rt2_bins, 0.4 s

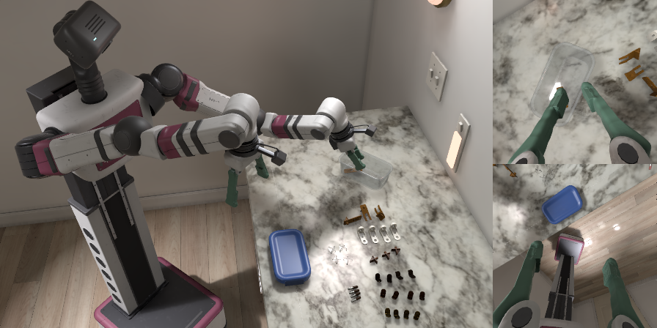R 523 47 305, 0 0 -100, 0 -100 0, 100. L 584 485 93, 35 28 -90, 58 -81 -2, 24. Camera 1071 -540 1104, -50 54 -67, 77 63 -7

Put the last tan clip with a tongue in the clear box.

0 128 128 128 128 128 128 0 156 75 124 157 90 153 173
